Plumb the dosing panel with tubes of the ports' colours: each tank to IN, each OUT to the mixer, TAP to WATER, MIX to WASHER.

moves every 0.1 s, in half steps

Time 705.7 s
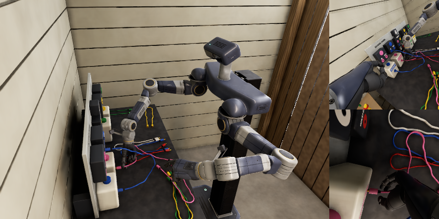C530 R447737495488558419512582557019t515530624i524563625m506564625r490540566l478539559e482655584 L516670411480594528588530462000t532422594i529390621m505460564r490462558l478462554e614654415

hold
hold
R500500500
R499500498502500499500
R499500498
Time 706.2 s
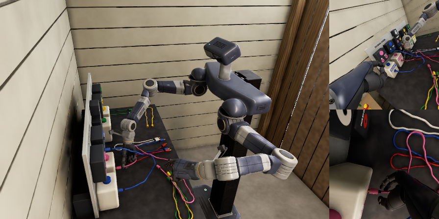C530 R447737494488558419512581557019t515530624i524563625m506564625r490540566l478539559e482655583 L516670411480594528588530462000t532422594i529390621m505460564r490462558l478462554e614654415

R500500497500498500500
hold
hold
Rt500503500i500496500m500496500
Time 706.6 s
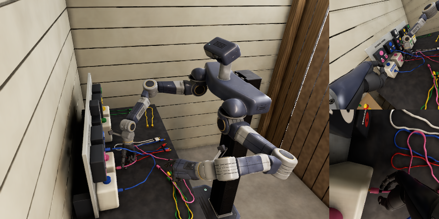C530 R447738493489558420512581557019t515530624i524563625m506564625r490540566l478539559e482656582 L516670411480594528588530462000t532422594i529390621m505460564r490462558l478462554e614654415

Rt500504500i500495500m500495500
Ri500495500m500495500
Rt500504500i500495500m500495500
Rt500503500i500495500m500495500
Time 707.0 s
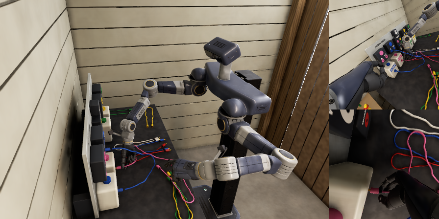C530 R447738494489558420512581557008t515535624i524558626m506557625r490540566l478539559e482656582 L516670411480594528588530462000t532422594i529390621m505460564r490462558l478462554e614654415

Rt500503500i500498500m500495500
Rt500504501i500501500m500495500
Rm500494500
Rt500505500m500494500
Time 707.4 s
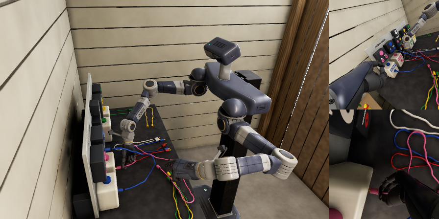C530 R447738494489558420512581557003t515538625i524558626m506553626r490540566l478539559e482656582 L516670411480594528588530462000t532422594i529390621m505460564r490462558l478462554e614654415

Rt500507499m500493499
Rt500510497i499495499m500495497r500500499
Rt502519493i498490497m499491494r500500497l501501498
Rt502521492i498489497m498490494
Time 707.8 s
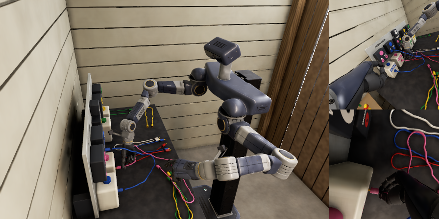C530 R447737493489558419512581557000t515541625i524556626m507551625r490540565l479539558e482656582 L516670411480594528588530462000t532422594i529390621m505460564r490462558l478462554e614654415

Rr500500497l501501497
Ri498491496r500500497
Rt503520492i498490496m500491495r500500497l501500498
Rr500500497l500500498
